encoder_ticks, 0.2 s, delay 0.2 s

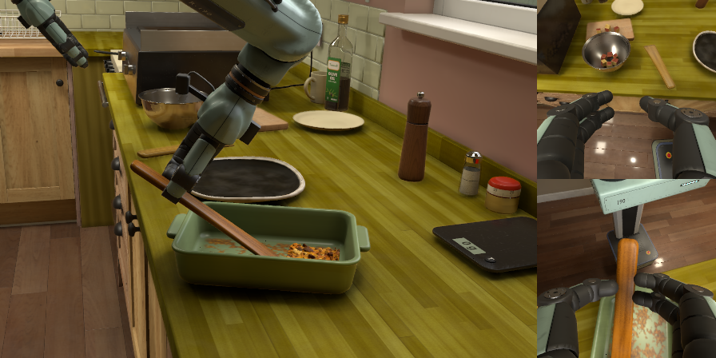R joints 15 35 12 87 -48 108 -94, 496 -283 133, -50 22 -84, 42 91 -1, 21, tips 0 -23 159, 15 20 160, -15 20 160. L joints 25 -11 -9 131 13 22 28, 468 471 205, 62 0 -79, 0 -100 0, 42, tips 0 33 177, 15 -31 178, -15 -32 178. Torso joints 542. Camera 266 -1147 471, 38 86 -33, 92 -39 4
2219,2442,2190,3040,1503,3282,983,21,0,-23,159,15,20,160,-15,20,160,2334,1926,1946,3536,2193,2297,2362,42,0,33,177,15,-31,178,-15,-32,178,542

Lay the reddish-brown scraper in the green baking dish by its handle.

2210,2416,2198,3092,1531,3222,1040,6,0,-8,151,15,8,155,-15,9,155,2333,1926,1945,3535,2193,2297,2361,43,0,34,177,15,-31,178,-15,-32,178,542
